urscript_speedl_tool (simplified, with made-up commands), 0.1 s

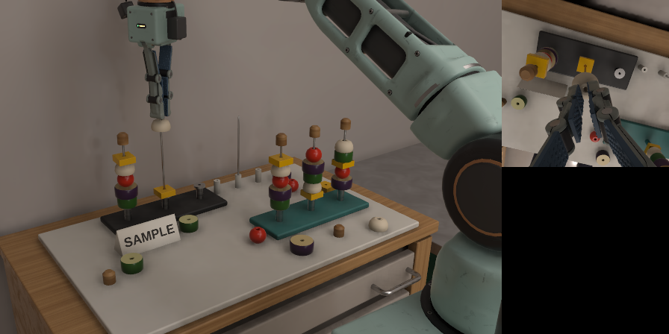R -167 283 1000, -2 100 1, 40 0 92, 10. Base. Camera 517, 0 37 93, 100 0 0

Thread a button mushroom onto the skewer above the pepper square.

speedl(in_tool([0.000, 0.010, 0.035, 0.00, 0.00, 0.00]), a=5)
rq_move(237)
set_base([0.000, 0.000, 0.00])
